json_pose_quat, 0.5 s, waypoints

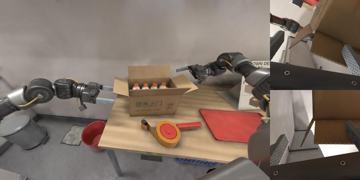R 543 -466 175, 23 95 -22, -96 19 -20, 109. L 490 -26 175, -24 -95 -22, 96 -19 -21, 110. Base. Head -17 38. Camera 133 -26 469, 76 -23 -61, -30 -96 0
{"right": {"position": [0.543, -0.466, 0.175], "rotation": [0.528, -0.545, 0.561, 0.332], "gripper": 0.109}, "left": {"position": [0.490, -0.026, 0.175], "rotation": [0.328, 0.561, 0.545, -0.530], "gripper": 0.110}, "base": [0.000, 0.000, 0.000], "head": [-0.300, 0.659]}

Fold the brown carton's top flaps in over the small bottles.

{"right": {"position": [0.553, -0.420, 0.229], "rotation": [0.525, -0.547, 0.561, 0.332]}, "left": {"position": [0.478, -0.069, 0.227]}}
